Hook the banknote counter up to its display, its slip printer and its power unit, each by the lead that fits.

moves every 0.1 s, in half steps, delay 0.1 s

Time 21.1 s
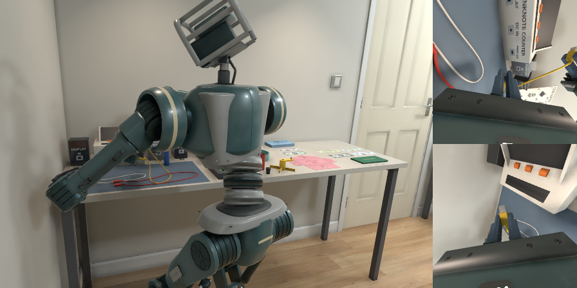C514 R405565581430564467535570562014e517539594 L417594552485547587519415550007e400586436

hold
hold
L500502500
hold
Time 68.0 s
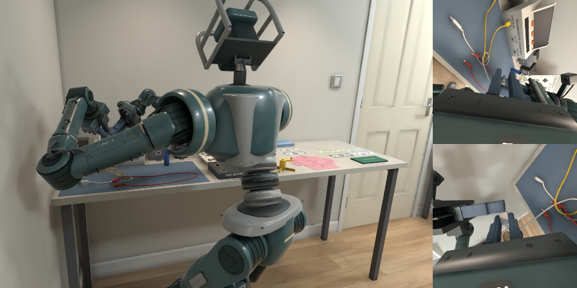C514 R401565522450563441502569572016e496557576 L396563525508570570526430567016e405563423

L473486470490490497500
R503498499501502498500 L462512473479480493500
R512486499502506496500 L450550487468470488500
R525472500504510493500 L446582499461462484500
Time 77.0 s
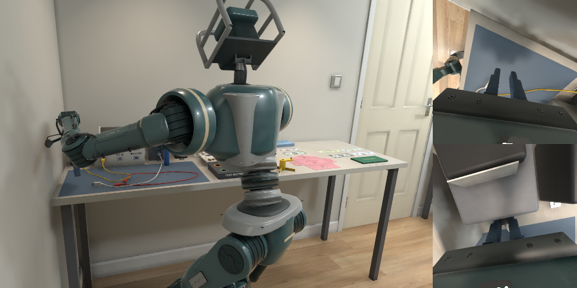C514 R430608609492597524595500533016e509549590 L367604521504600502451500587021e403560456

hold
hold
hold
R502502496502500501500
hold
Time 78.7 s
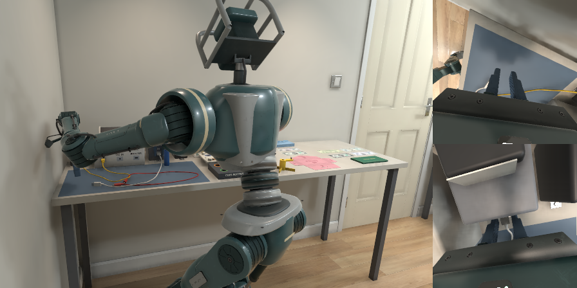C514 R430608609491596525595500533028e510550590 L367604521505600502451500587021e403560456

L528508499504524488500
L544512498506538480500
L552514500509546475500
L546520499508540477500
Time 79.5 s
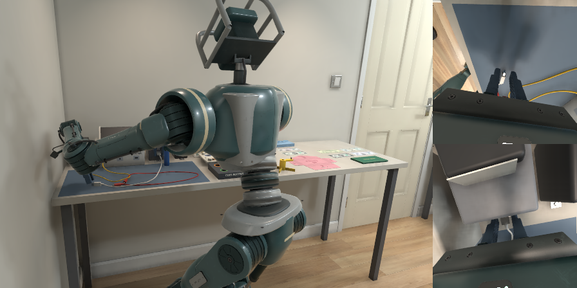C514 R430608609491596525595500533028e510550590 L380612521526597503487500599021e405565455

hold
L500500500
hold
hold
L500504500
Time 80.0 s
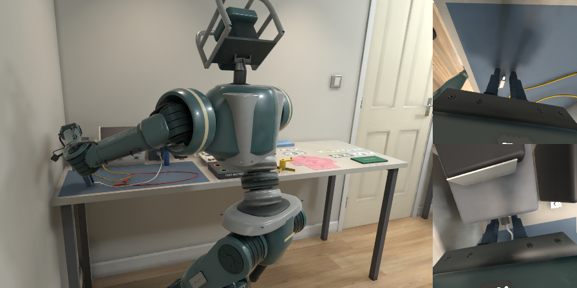C514 R430608609491596525595500533028e510550590 L380614521526597503487500599021e405566455

L500506500
L502508501
L502508501
L500508500
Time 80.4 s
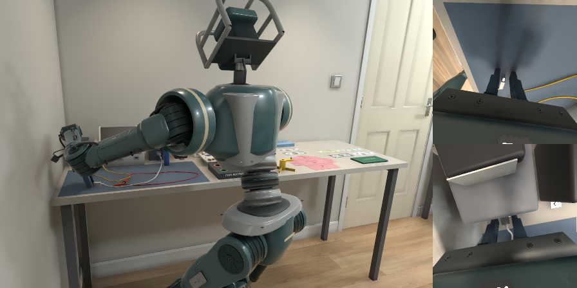C514 R430608609491596525595500533028e510550590 L380615521525597504487500599021e406566455

L500500500
hold
hold
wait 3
L500500500500500500479
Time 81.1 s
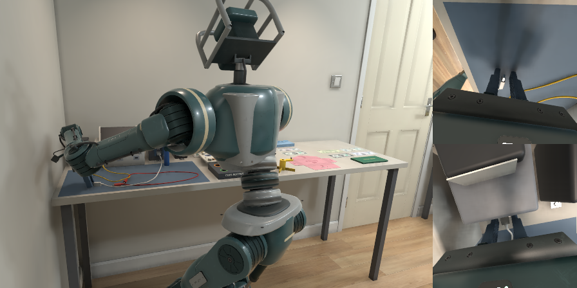C514 R430608609491596525595500533028e510550590 L380615521526597503487500599021e406566455

hold
hold
hold
hold
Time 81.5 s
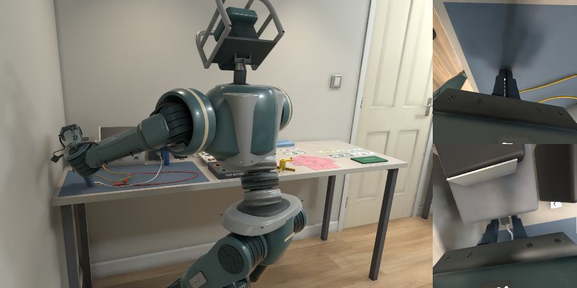C514 R430608609491596525595500533028e510550590 L380615521526597503487500599004e406566455

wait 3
R503480495 L500482500
R502456488499498502509 L501460503
R498424474495490509500 L504436509506504501500
R493406462490480515500 L511422517515510501500
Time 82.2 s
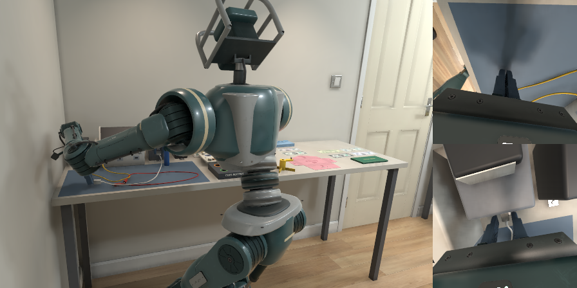C514 R430603608490596525594501533033e510548591 L380611521525597504487500599003e405565455

R484390453484470526500 L522416532530522500500
R478386443481464533500 L530414545543532500500
R473396427480462535500 L534416552547538500500
R469408409479460536500 L537416553549540501500
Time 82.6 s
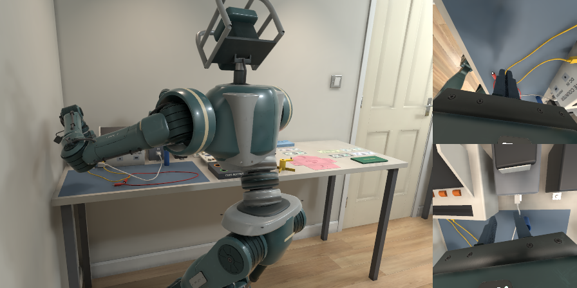C514 R427581599470595511584521550037e517541596 L384594528526595519502480598003e404562453

R464430391480460535500 L537416553551538502500
R462448379480460535500 L537414553549538501500
R460456373480462535500 L534420547545534501500
R461458376480462535500 L531430541540530501500
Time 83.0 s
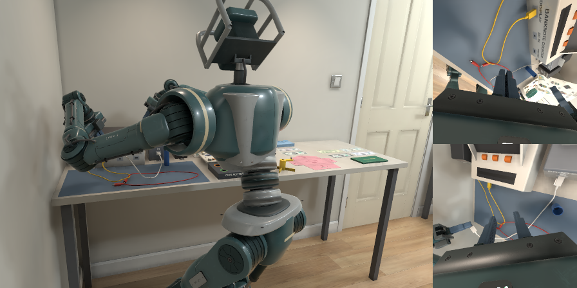C514 R420565576447584485558548566037e519543596 L392576539534583543528447580003e404562454

R465460382482462534500 L524448531531524501500
R467468395484466530500 L516466522521516499500
R470488428488480519500 L508484511
R474506459
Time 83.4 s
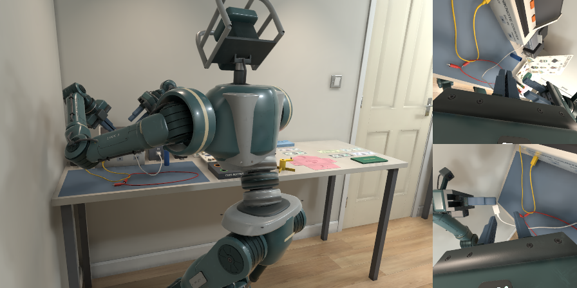C514 R412557551437566459525567570037e514549593 L397564546543572555541431559003e404561458

R484510483 L500500500500500500500
hold
hold
R501502503
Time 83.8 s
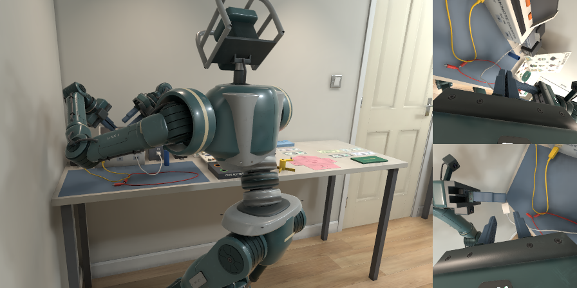C514 R408558545436563456521570569037e510550590 L397563546543571555542430558003e404561458

hold
hold
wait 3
R488510496
R479518493
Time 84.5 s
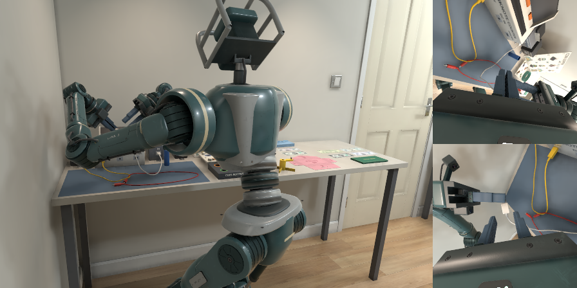C514 R408558546436563456521570569037e511551590 L397563546543571555542430558003e404561458

R474524489
R477522488
R480522487
R483518489
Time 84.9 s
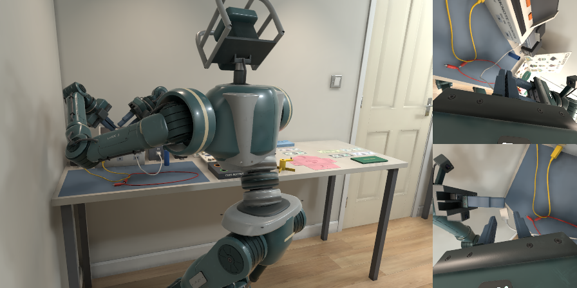C514 R404563544436563456521570569037e507552588 L397563546543571555542430558003e404561458

R490510493500498500500
R496502498
hold
hold
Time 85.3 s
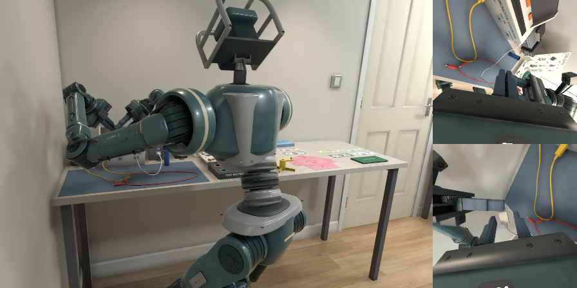C514 R401565542437563455521570569037e505553586 L397563546543571555542430558003e404561458

R500498500500502500463
hold
R500500500500500500500
hold
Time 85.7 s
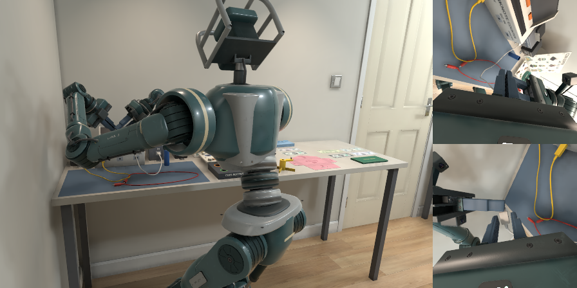C514 R401565542436563456521570569022e505553586 L397563546543571555542430558003e404561458

hold
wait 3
L500500500500500500513
hold
hold
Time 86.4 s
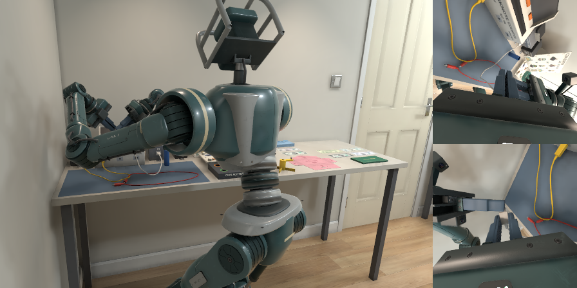C514 R401565542436563455521570569016e505553586 L397563546543571555542430558007e404561458

hold
hold
hold
L489486490e493486492
L478472477499498502511
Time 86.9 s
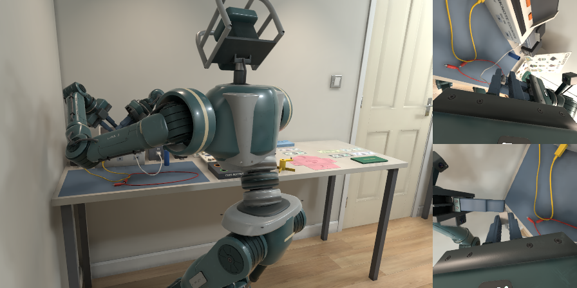C514 R401565542436563455521570569016e505553586 L397563546543571555542430558016e404561458

L471470451494490503500
R499502502501502498500 L473482423487478504500
R502512510504508493500 L482502396477466506500
R504526522507514486500 L493522384471458508500
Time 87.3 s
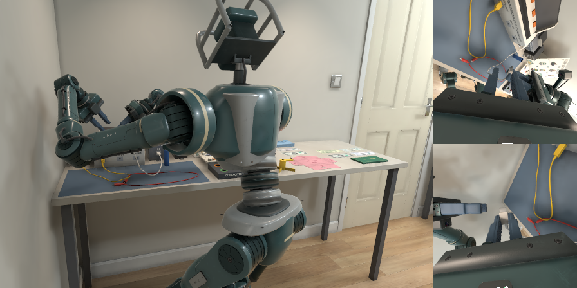C514 R401566543437564457523569569016e505553586 L392558533535576554536436567027e402558450

R507544538512526477500 L500530378468454510500
R509560552518536469500 L502532375466452509500
R511570560522542462500 L501532372466452509500e514464379
R514574564523544460500 L503532373467454507500e522452376
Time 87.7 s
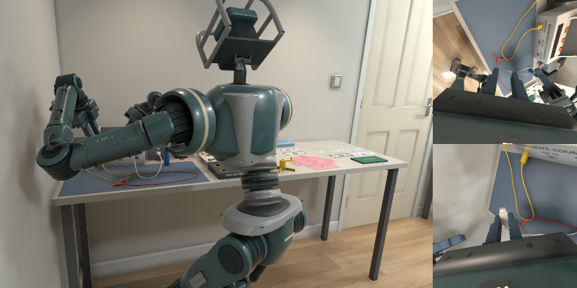C514 R403576552443579477548555568016e505549587 L392565507512590543513456589027e402558427

R518574566524546458500 L504530371467452507500e530456391
R518574566524548458500 L505530369466452509500e539456396
R517570563524546458500 L502528370468454510500
R518568561522544462500 L503528373469454508500
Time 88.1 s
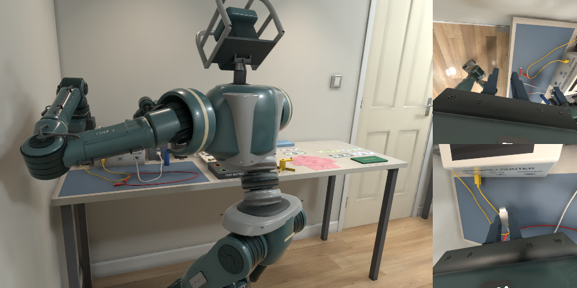C514 R406592565467594508582524552016e498545582 L393571480494598521482478596027e409548403

R515560553518536469500 L505526378469456507500
R510550541512524477500 L505522392472462506500
R501542532506512488500 L504516419478470507500
R495534522 L503510447487480504500
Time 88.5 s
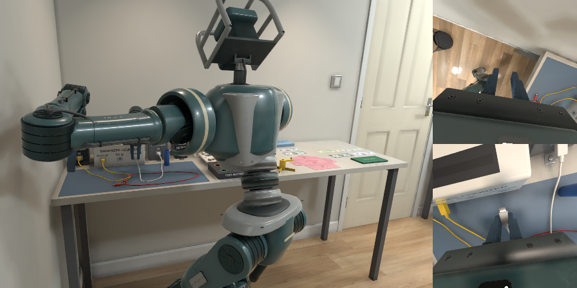C514 R409604576491597524595500533016e489545571 L394576455486599497454496589027e421533386

R495522513 L502504474493490501500
R498508504
hold
L500500500
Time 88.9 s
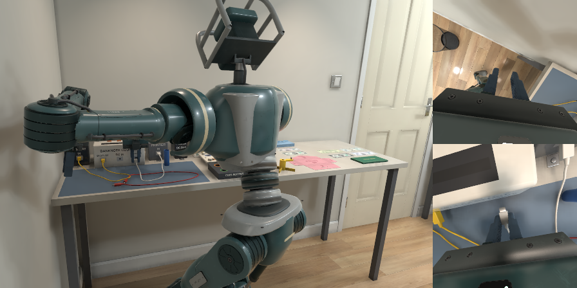C514 R409607578492597525595500532016e488547569 L394577450485598491448500585027e424528383

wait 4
R501500503
R502500505500502500500
R503500508
R502500510
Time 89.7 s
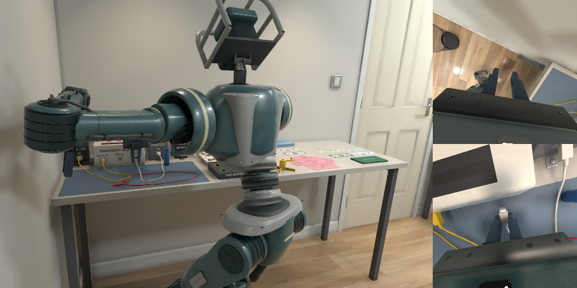C514 R409607579492597525595500532016e488547569 L394577450485598491448500585027e424528383

R502500510
R501500507
R500500509502500501500
R500500509
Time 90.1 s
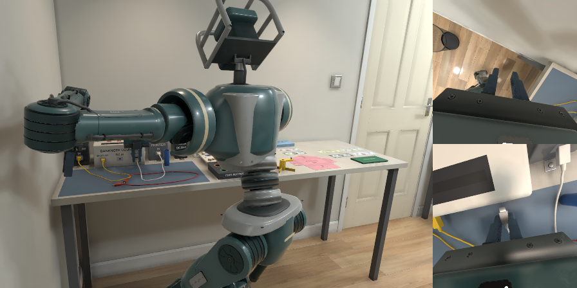C514 R409607581492597525595500532016e488547570 L394577450485598491448500585027e424528383

R498500508
R497500510
R495500509
R496500512
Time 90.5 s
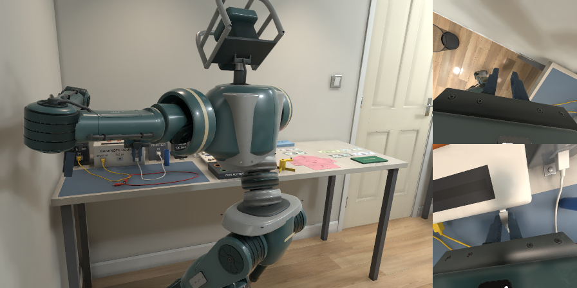C514 R409607583492596525595500531016e488547570 L394577450485598491448500585027e424528383

R496500512
R496500512
R495500513
R495500518
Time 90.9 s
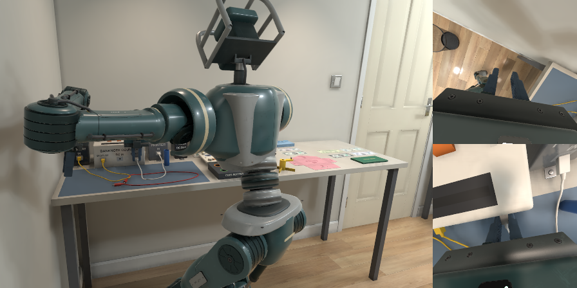C514 R408607584492597524595500532016e487547568 L394577450485598491448500585027e424528383

R494500520
R492500523
R492500523
R491500525
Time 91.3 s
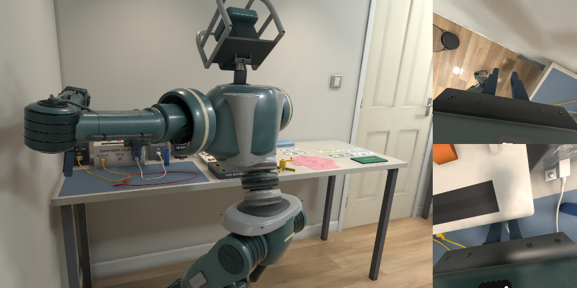C514 R408607585493597524595500531016e486547567 L394577450485598491448500585027e424528383

R492500528
R499502502502500501500
hold
hold
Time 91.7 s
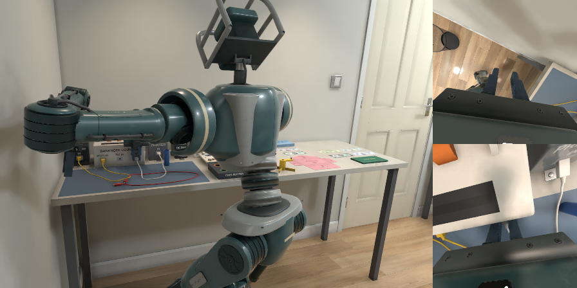C514 R408607585493597523595499531016e486547566 L394577450485598491448500585027e424528383

hold
R498502504502500501500
hold
R501500503504500502500
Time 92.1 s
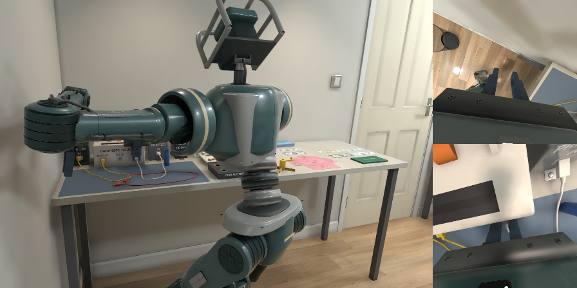C514 R408607585493597524595499531016e486547567 L394577450485598491448500585027e424528383

R500500500
R501500498
hold
hold
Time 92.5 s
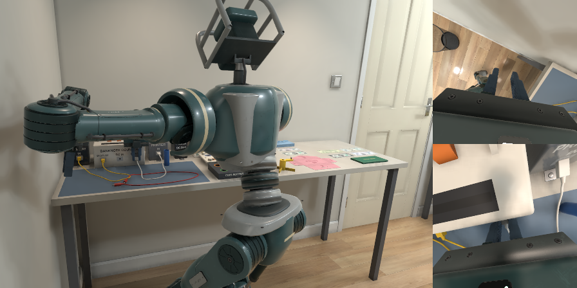C514 R408607585492596525595500531016e487547568 L394577450485598491448500585027e424528383

R501500498500500500512
hold
R501500498
hold
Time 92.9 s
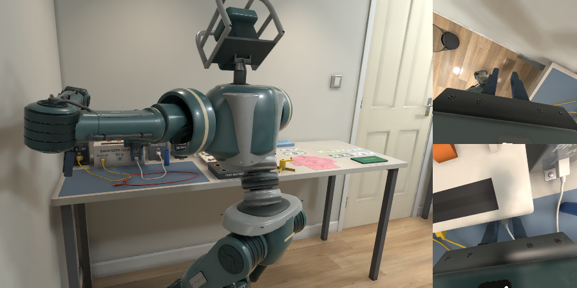C514 R408607585492596525595500531028e487547568 L394577450485598491448500585027e424528383

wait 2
R502484496
R506464489
R517444480
R533430467
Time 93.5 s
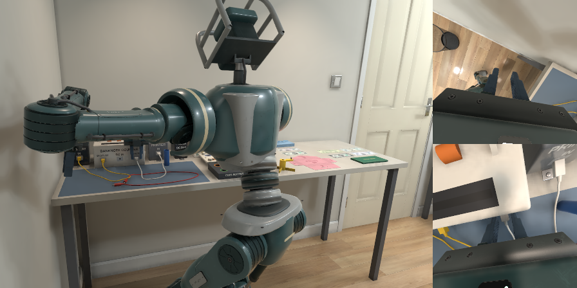C514 R408604584492596525595500531028e488545569 L394577450485598491448500585027e424528383

R551428454
R564432447
R571432442
R571434442
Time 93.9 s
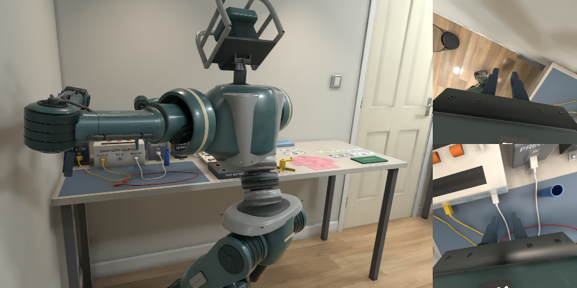C514 R418589575491596526595500531028e495539580 L394577450485598491448500585027e424528383

R566438447
R558446454
R543460466e513462509
R528474476e511458506
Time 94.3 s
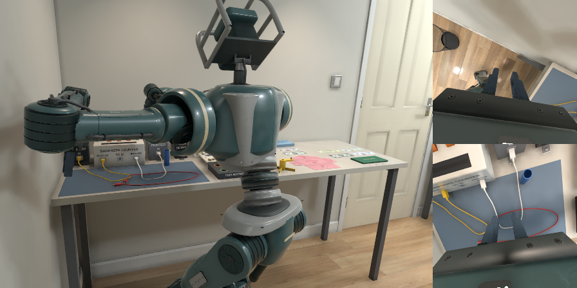C514 R432576564491596526595501531028e502533586 L394577450485598491448500585027e424528383

R514488487e507476504
Re504490502
hold
hold
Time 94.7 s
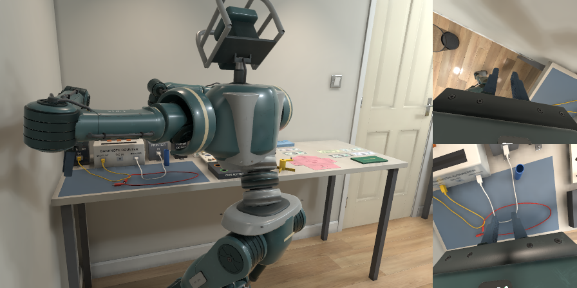C514 R436572561491596525595500531028e503528587 L394577450485598491448500585027e424528383

hold
B499496496
B499490489
B498483482
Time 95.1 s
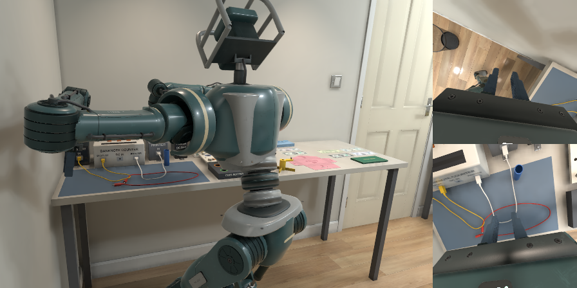C514 R437572562492596525595500530028e504527587 L394577451485599492449500586027e424528384

B497477475
B496472470
B496468466
B496466463
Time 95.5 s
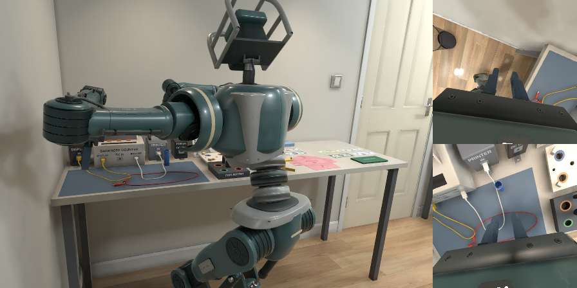C514 R452572575494596526597500523028e519527594 L401577468484599493455500590027e425528396

B496466463
B495467464
B496470468
B497475473
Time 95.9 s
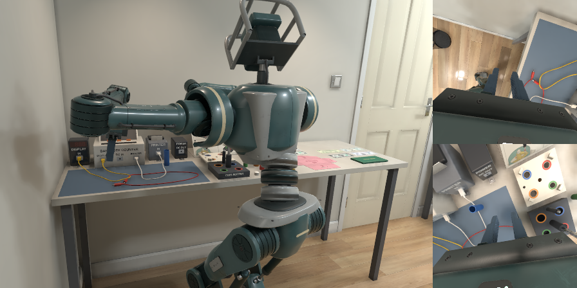C514 R474573592496596526599500512028e543527603 L412577491484598494465500594027e428528417

B498480479
B498487485
B499494493
B501496496
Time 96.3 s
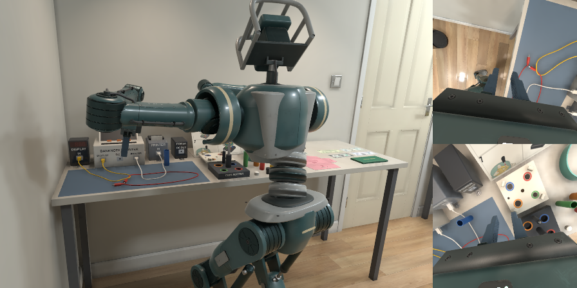C514 R487572599498596526600501506028e558528607 L419577502483598495471500596027e432528429

B503492491
B504485483
B506478476
B508472471
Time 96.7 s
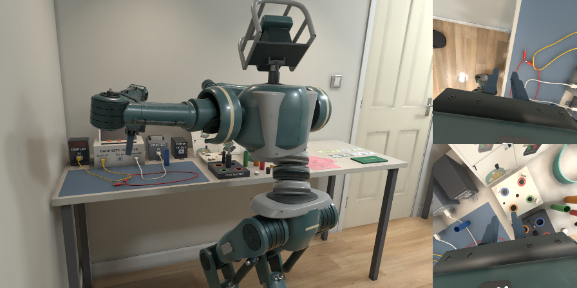C514 R493572605499596527600500503028e564527610 L422577510483598496474500597027e432528435

B509467466
B509465464
B509465463
B509467464
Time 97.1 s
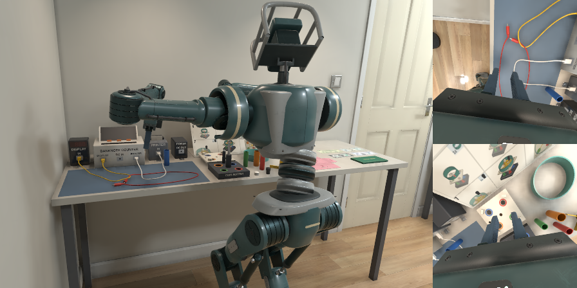C514 R514572621502596527600500493028e584527618 L434577533483598497484500599027e436528457

B508469466
B507473471
B506478477
B504485484
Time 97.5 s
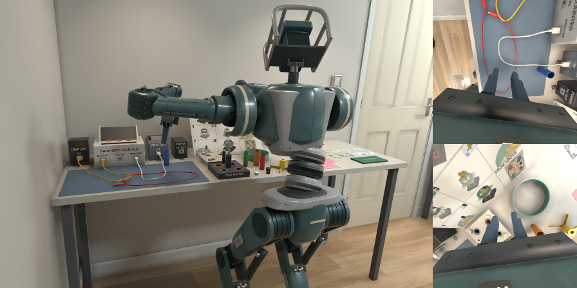C514 R535572633504596526599500483028e605528624 L447577554483598499493500600027e442528479

B502493492
hold
hold
hold
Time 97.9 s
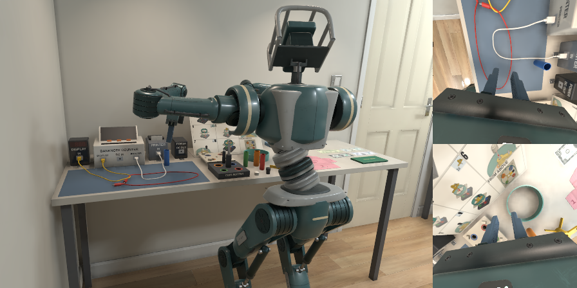C514 R540572636505596526598500481028e612528626 L450577558483598499496500600027e445528485

hold
hold
hold
L484508488500496500500
L465518473500490502500
